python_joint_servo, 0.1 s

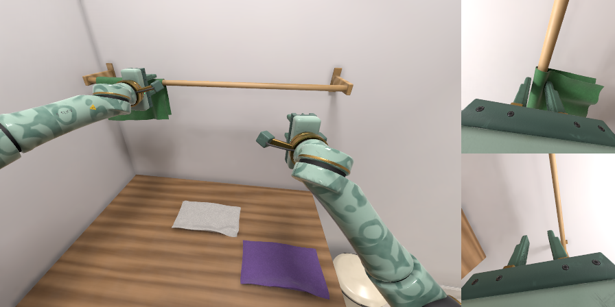R joints 54 12 -37 113 13 -88 -25, 629 -97 465, 99 5 -9, 9 1 100, 38. L joints 103 42 -92 65 19 -26 -3, 800 331 530, 100 -4 -1, -1 -1 -100, 29. Torso joints 328. Base. Head 6 32. Camera 160 9 667, 85 9 -52, 10 -99 0
right.servo_j([0.938, 0.212, -0.650, 1.974, 0.234, -1.528, -0.440])
right.gripper.move(0.038)
left.servo_j([1.801, 0.727, -1.605, 1.142, 0.337, -0.446, -0.058])
left.gripper.move(0.029)
torso.move(0.328)
base.move(0.000, 0.000, 0.000)
head.move(0.101, 0.550)

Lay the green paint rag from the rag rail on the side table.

left.servo_j([1.801, 0.728, -1.604, 1.144, 0.337, -0.447, -0.058])
left.gripper.move(0.028)
